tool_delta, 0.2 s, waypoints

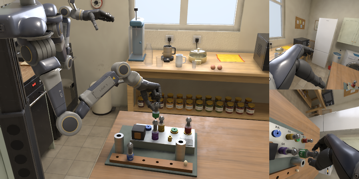R 87 569 1043, 39 83 -39, 70 0 71, 14, tips 15 25 124, 16 64 125, 7 45 62, -10 42 56, -22 42 51. L -175 286 1519, 67 55 -50, -73 38 -57, 96, tips 15 12 123, 21 -106 124, 4 -106 125, -13 -107 122, -28 -104 102. Base. Camera 797, -1 42 91, 100 2 0

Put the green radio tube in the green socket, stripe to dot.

R495526508510499516486t501511498i501489497m500500501r500500500l501500500 L500500500500500500500 B500500500
